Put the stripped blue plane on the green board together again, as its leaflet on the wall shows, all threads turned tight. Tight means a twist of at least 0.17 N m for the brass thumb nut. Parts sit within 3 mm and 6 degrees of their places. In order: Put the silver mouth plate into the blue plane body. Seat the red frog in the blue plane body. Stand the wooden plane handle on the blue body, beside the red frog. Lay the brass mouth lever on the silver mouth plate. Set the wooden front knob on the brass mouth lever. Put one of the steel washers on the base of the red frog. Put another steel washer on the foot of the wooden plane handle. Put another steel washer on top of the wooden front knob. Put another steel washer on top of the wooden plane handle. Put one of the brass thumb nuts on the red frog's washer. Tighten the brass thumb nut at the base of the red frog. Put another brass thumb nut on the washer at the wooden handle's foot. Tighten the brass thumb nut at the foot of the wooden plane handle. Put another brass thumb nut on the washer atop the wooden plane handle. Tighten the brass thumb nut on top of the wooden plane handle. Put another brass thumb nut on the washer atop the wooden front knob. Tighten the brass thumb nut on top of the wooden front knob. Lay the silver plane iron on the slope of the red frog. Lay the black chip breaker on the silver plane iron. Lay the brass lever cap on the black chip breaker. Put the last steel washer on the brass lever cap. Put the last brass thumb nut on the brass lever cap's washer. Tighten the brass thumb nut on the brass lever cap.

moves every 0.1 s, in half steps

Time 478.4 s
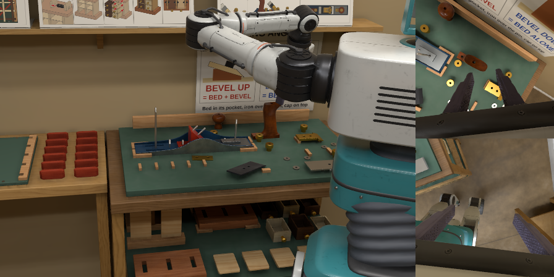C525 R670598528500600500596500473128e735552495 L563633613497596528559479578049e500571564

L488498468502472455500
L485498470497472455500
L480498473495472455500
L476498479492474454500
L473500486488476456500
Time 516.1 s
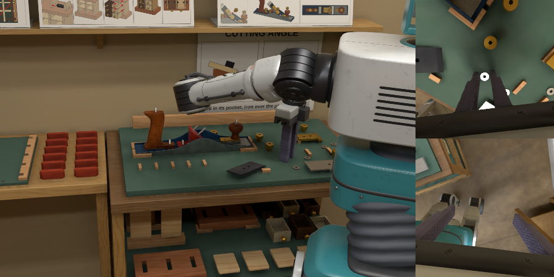C525 R670598528500600500596500473128e735552496 L563666577500600500555500583017e494609550

hold
L499502498
L499492498
L499480498
L500470500
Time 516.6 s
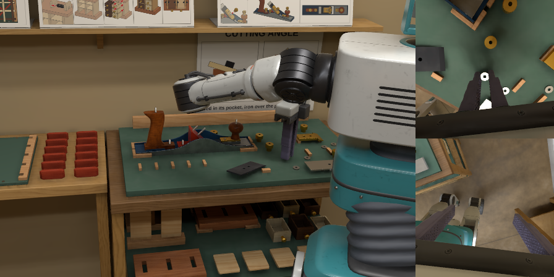C525 R670598528500600500596500473128e735552496 L563663577500600500555500583017e494609550

L500468500
L500480500
L500494500
hold
hold
L485496497
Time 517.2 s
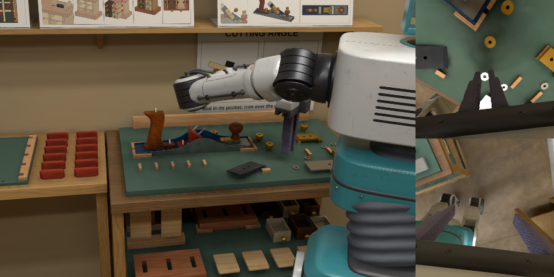C525 R670598528500600500596500473128e734552496 L563659577500600500555500583017e494608551

L463490496
L437482495502492499500
L417476493500482500500
L409470495500476500500
L408466498500476500500
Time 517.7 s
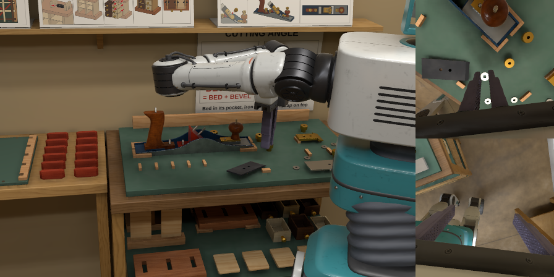C525 R670598528500600500596500473128e735552496 L545654576500600501545499589017e480591538

L409464499498476501500
L410462501498474501500
L411460503500474500500e487406426
L411460505500476500500e498420432
L410460508500476500500e503438441
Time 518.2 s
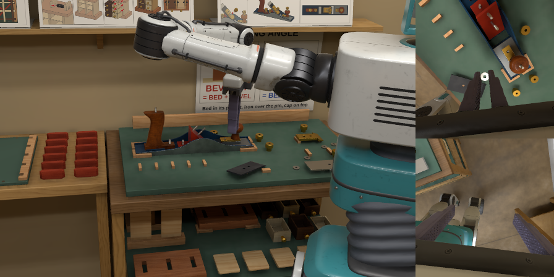C525 R670598528500600500596500473128e734552496 L520643576500600501523499597017e474563517

L411462510501478502500
L410464515501480502500
L409470518498482501500
L410488524
L416510530
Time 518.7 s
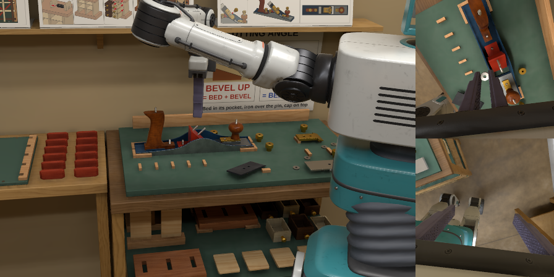C525 R670598528500600500596500473128e734552496 L495635581501600500506500600017e475556509

L439542531
L464572530
L486578524
L500570516501500502500
L508552509
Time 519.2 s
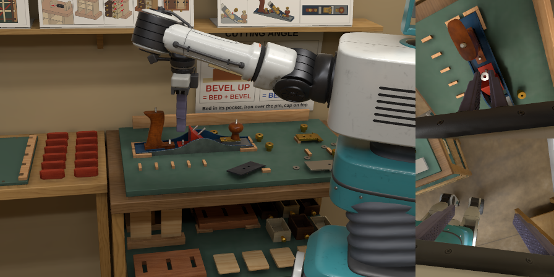C525 R670598528500600500596500473128e734552496 L486651588500600500506500600017e474563516

L508536507
L505518504
hold
L502500499
hold
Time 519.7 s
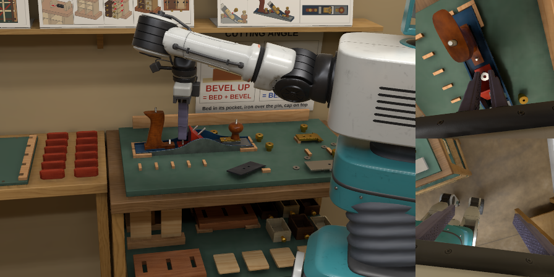C525 R670598528500600500596500473128e734552496 L487656588500600500506500600017e474565518

L500502500
L499504498
L501508497
L502508499
L500508500
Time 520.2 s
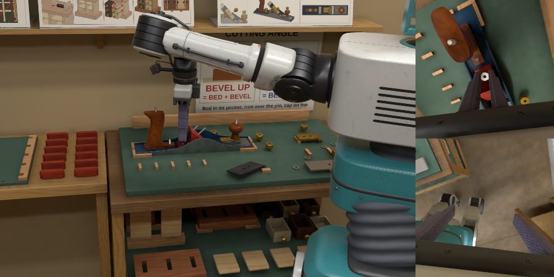C525 R670598528500600500596500473128e734552496 L487657588500600500506500600017e474565518

L499508498
L500508500
L500508500
L500508500
L500508500
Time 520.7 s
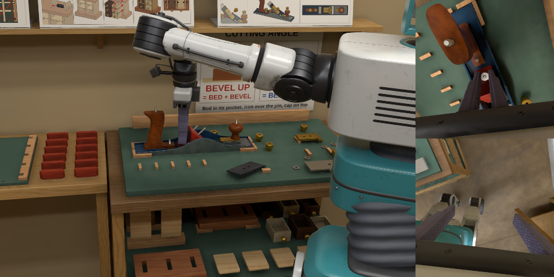C525 R670598528500600500596500473128e734552496 L487660588500600500506500600017e474565519

L500510500
L500510500
L500508500
L500504500
L500504500
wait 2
L500500500
hold
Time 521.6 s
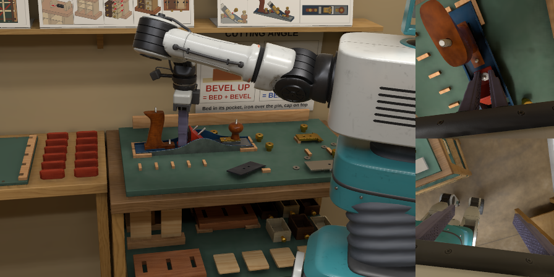C525 R670598528500600500596500473128e734552496 L487662588500600500506500600017e474566520

hold
hold
L500500500500500500510
L500500500500500500508
hold
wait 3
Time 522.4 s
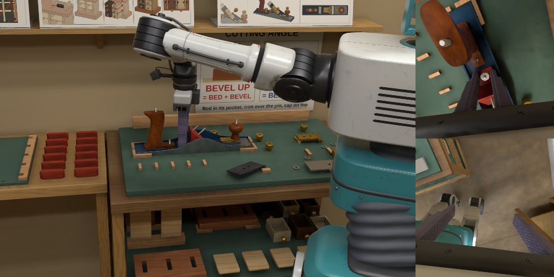C525 R670598528500600500596500473128e734552496 L487662588500600500506500600025e474566519

L500494500
L500474500
L500452500503500501500
L498436497507500500500
L505430493508500502512
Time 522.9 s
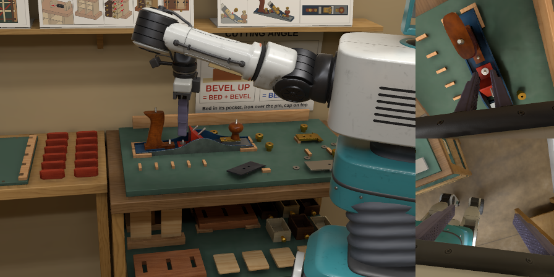C525 R670598528500600500596500473128e734552496 L487650587499600504506496600025e475561516

L530434492508500502500
L558448496507500500500
L582466506
L594482510
L599494515
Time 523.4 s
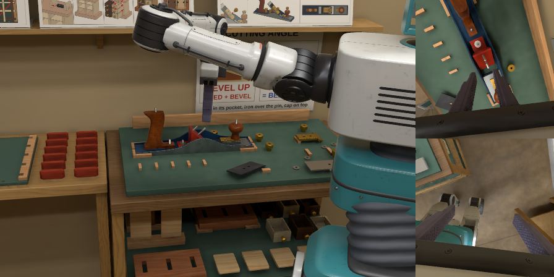C525 R670598528500600500596500473128e734552496 L507640588498600508506492599037e475560515

L601500515
L601504515
L601506518
L599508519497500499500e544630597
L599510519
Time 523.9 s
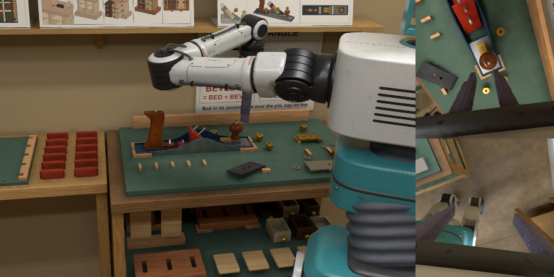C525 R670598528500600500596500473128e734552496 L535641593498600507506493600037e480589537

L601512518497500499500e566572586
L602516517e563536577
L601516518e563510572
L600518516497500499500e561498566
L600518516e567504560
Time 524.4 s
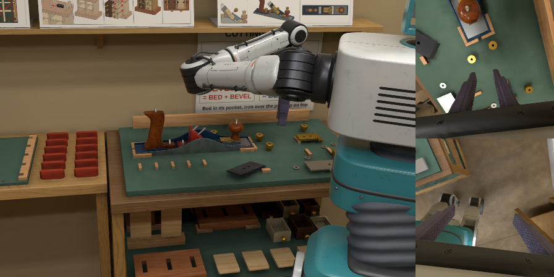C525 R670598528500600500596500473128e734552496 L563645598498600504505496600037e498599560

L598520517498500497500e572512553
L598522517498500497500e572504548
L599522515e579504544
L599524515497502499500e584512537
L591526514e582514529
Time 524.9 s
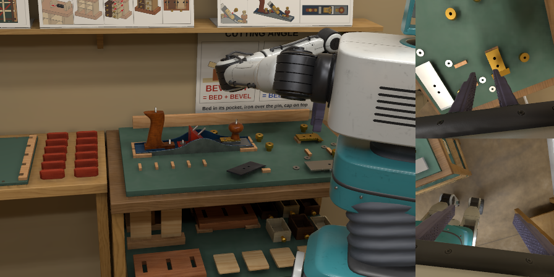C525 R670598528500600500596500473128e734552496 L590652602498600501506499600037e521601573

L580524511498500497500
L565520509
L549516504499500498500
L532512503
L515504503
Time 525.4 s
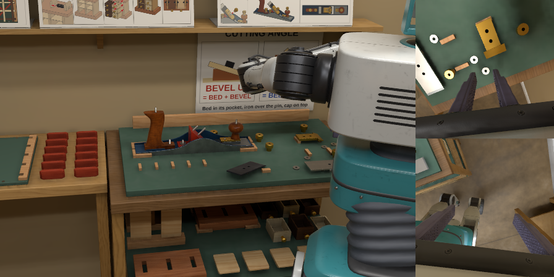C525 R670598528500600500596500473128e734552496 L604656604499600500506500600037e536604577

hold
hold
hold
L498512501500500500492
L498522504
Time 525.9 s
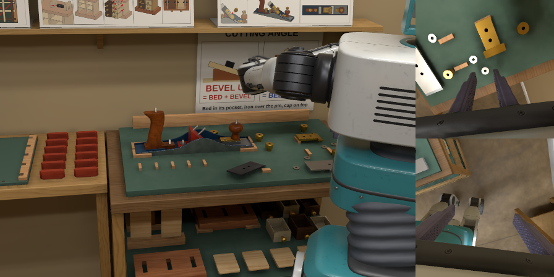C525 R670598528500600500596500473128e734552496 L604658604500600500506500600034e536604577

L499530503
L498532501
L499530498
L500522500
L500516500
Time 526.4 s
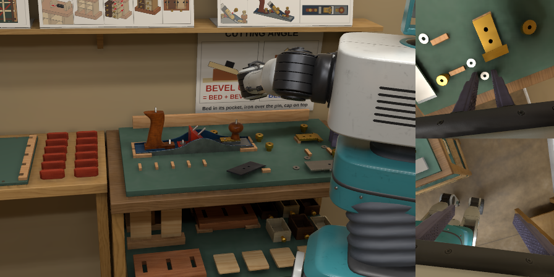C525 R670598528500600500596500473128e734552496 L604665605499600500506500600029e536607575

L500512500
hold
L500504500
L500504500500500500471
hold
hold
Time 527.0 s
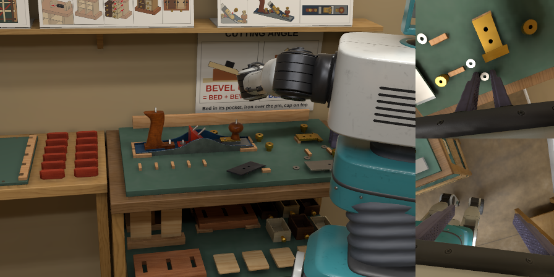C525 R670598528500600500596500473128e734552496 L604666605500600500506500600018e535608575

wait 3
L500502500
L500492500
L500480500
L500468500
L500468500
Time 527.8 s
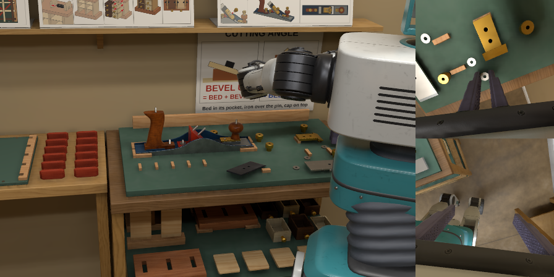C525 R670598528500600500596500473128e734552496 L604662605500600500506500600017e536607576

L500480500
hold
hold
hold
L485494497500496500500e484492500
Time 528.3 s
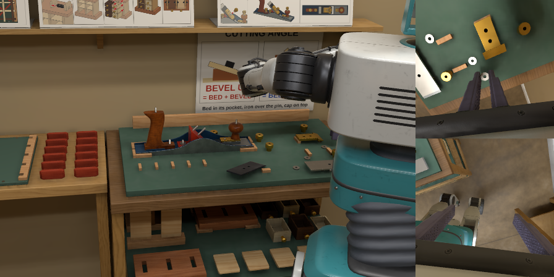C525 R670598528500600500596500473128e734552496 L604659604500600500506500600017e536606576

L464486493500490500500
L436478489500486500500
L413472481500484500500
L402470478500486500500
L400470479498488501500
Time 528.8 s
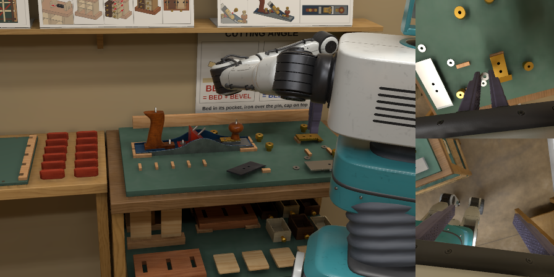C525 R670598528500600500596500473128e734552496 L582652600500600501493499600017e518603571

L399472482498488501500
L399472482498488501500e416468454
L398472480498488501500
L399474482498488501500
L398478483498490501500
